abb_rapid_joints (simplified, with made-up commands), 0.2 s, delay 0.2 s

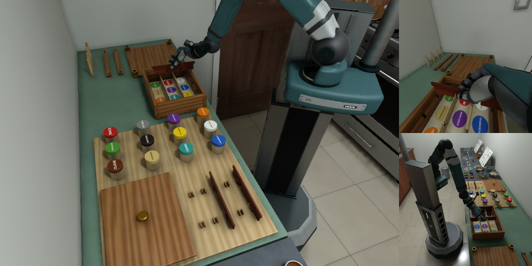R joints 106 44 113 -32 58, -81 -607 136, 36 -59 -73, -86 -52 0, 1, tips 15 39 125, 24 55 126, 7 55 126. Torso joints 750. Base. Camera 948 -194 767, -69 -19 -70, -27 96 1
MoveAbsJ [106.4,44.4,113.1,-31.9,57.7], v10, fine, tool0;
g_MoveTo 1.3;
Set_thumb [15.1,38.8,125.2];
Set_index [23.8,54.9,125.6];
Set_middle [6.6,55.3,125.5];
Set_torso [750.4];
Set_base [0.0,0.0,0.0];

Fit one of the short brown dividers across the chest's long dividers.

MoveAbsJ [106.0,46.4,109.8,-30.2,57.4], v80, fine, tool0;
g_MoveTo 0.4;
Set_thumb [15.9,45.7,123.2];
Set_index [23.4,52.7,125.4];
Set_middle [6.3,53.6,124.7];
Set_base [-0.1,0.0,0.0];
